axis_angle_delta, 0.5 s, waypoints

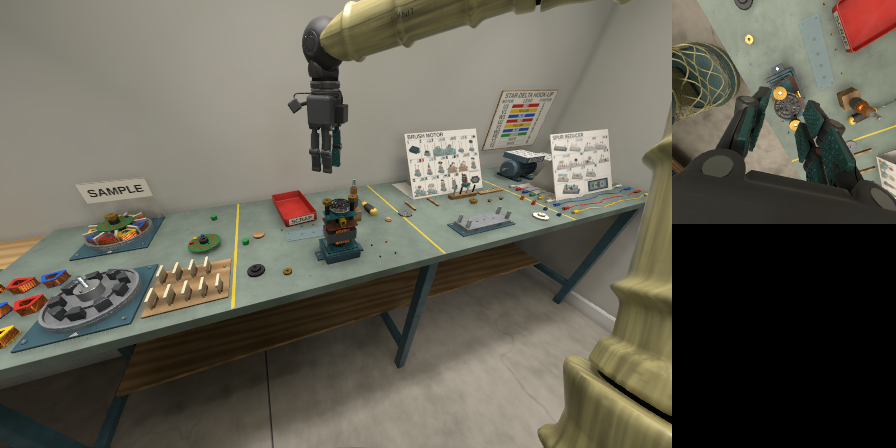R 683 -151 301, 1 0 -100, 79 -62 0, 42. Base. Head -15 33. Camera 136 -24 477, 81 -22 -54, -27 -96 0

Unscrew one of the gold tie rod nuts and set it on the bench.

position: -0.6 0.3 -9.9; rotation: 0.06 0.03 -1.00 4.2
base: 0.0 0.0 0.0
head: -0.1 0.0
